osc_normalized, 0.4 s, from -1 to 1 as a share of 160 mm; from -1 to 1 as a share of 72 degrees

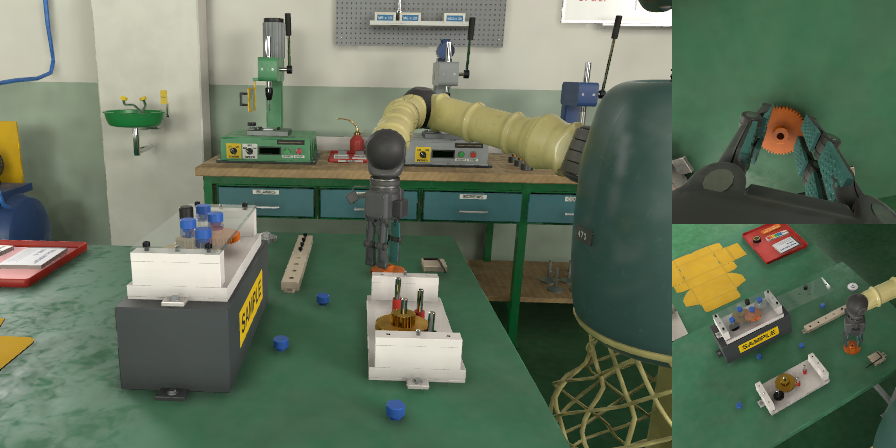R 550 -185 889, -1 0 -100, -63 -78 0, 40. Base. Camera 761 1029 1271, -9 -97 -25, -100 8 2

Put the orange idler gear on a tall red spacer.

[0.002, 0.003, -0.037, 0.000, 0.000, 0.000, 0.74, 0.000, 0.000, 0.000]
